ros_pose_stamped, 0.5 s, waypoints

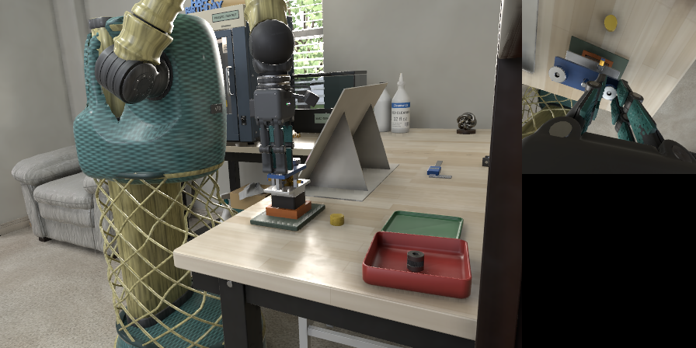R 557 -318 890, 0 0 -100, 4 -100 0, 20. Camera 902 -1020 1054, -47 85 -23, 88 47 -6
pose: {position: {x: 0.5574, y: -0.3181, z: 0.8904}, orientation: {x: 1.000, y: 0.022, z: 0.000, w: 0.002}}
gripper: {position: 0.0197}

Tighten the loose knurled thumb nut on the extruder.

pose: {position: {x: 0.5578, y: -0.3180, z: 0.8911}, orientation: {x: 1.000, y: 0.020, z: 0.002, w: -0.002}}
gripper: {position: 0.0349}
